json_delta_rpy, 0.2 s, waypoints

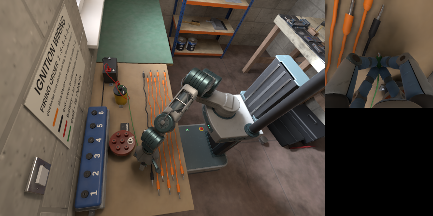R 580 252 866, 9 4 -100, 91 -42 6, 11, tips 0 -17 157, 18 0 157, 0 13 157, -12 0 156. Base. Camera 638 479 1715, -20 -53 -83, -98 15 14

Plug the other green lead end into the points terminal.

{"arm": {"position": {"x": -23.0, "y": -10.3, "z": 29.2}, "rotation": {"roll": -0.2, "pitch": -6.4, "yaw": 12.9}, "grip": 0.00, "thumb": {"thumb_x": 0.0, "thumb_y": 3.5, "thumb_z": -2.4}, "index": {"index_x": -5.8, "index_y": 0.0, "index_z": -2.5}, "middle": {"middle_x": 0.0, "middle_y": -6.3, "middle_z": -3.2}, "ring": {"ring_x": 6.2, "ring_y": 0.0, "ring_z": -3.1}}, "base": {"forward": 0.1, "left": 0.0, "turn_left": 0.0}}
